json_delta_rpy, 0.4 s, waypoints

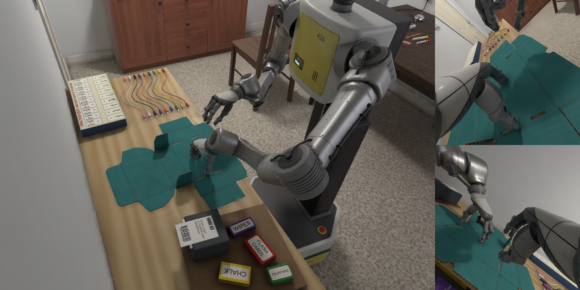R 431 -122 100, 61 21 -76, 72 26 65, 45, tips 14 20 134, 25 81 135, 7 81 135, -11 44 71. L 519 12 16, 14 0 -99, -20 98 -3, 99, tips 9 7 134, 26 -109 135, 7 -109 135, -11 -44 71. Base. Camera 779 806 911, -27 -67 -69, -94 35 3

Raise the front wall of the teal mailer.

{"right": {"position": {"x": -45.6, "y": -5.6, "z": -54.1}, "rotation": {"roll": 0.1, "pitch": 0.1, "yaw": 0.1}, "thumb": {"thumb_x": 0.5, "thumb_y": -0.1, "thumb_z": 0.0}, "index": {"index_x": 0.3, "index_y": 0.0, "index_z": 0.0}, "middle": {"middle_x": 0.8, "middle_y": 0.1, "middle_z": -0.2}, "ring": {"ring_x": 0.0, "ring_y": 0.0, "ring_z": 0.1}}, "left": {"position": {"x": -2.4, "y": 1.1, "z": -7.7}, "rotation": {"roll": 0.8, "pitch": 0.4, "yaw": 0.0}, "grip": 0.81, "thumb": {"thumb_x": 0.0, "thumb_y": -2.8, "thumb_z": 0.6}, "index": {"index_x": 2.5, "index_y": 3.6, "index_z": 0.6}, "middle": {"middle_x": 0.3, "middle_y": -0.2, "middle_z": 0.3}, "ring": {"ring_x": 0.7, "ring_y": 0.0, "ring_z": 0.1}}}
